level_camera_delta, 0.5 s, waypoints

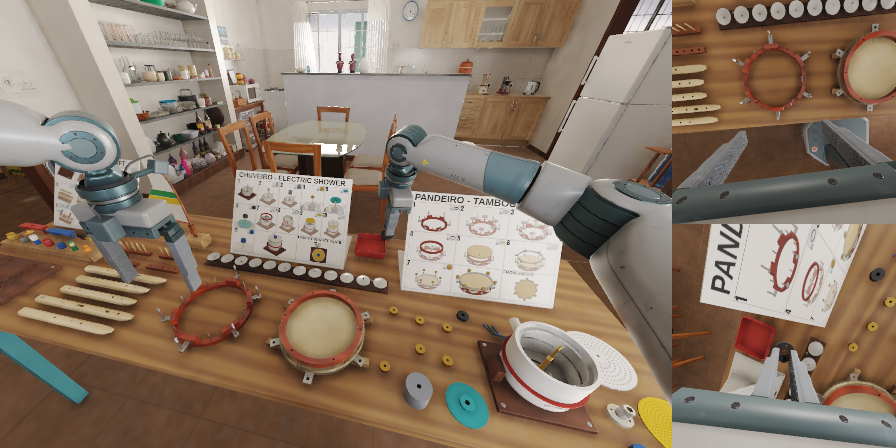R 154 398 579, 1 98 22, 0 22 -98, 17. L -337 345 330, 0 100 0, 99 0 -15, 128. Base. Camera 581, 0 55 83, 100 0 0

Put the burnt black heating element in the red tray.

R475570597508500500483 L500500500 B500500500
